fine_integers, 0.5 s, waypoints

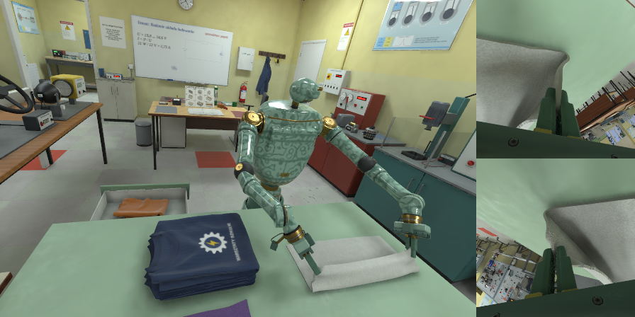R 741 -170 852, 60 47 -65, -80 36 -48, 5. L 743 283 846, 59 -34 -73, 81 25 54, 3. Base. Camera 1132 -633 1459, -86 29 -41, 26 96 13
74138,-16974,85247,-14146,17855,-54,504,74259,28257,84573,15701,18145,1797,332,0,0,0

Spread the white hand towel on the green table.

68080,-17024,85058,-15228,18179,1366,687,68143,28436,84364,16753,18689,387,477,-16,46,-1
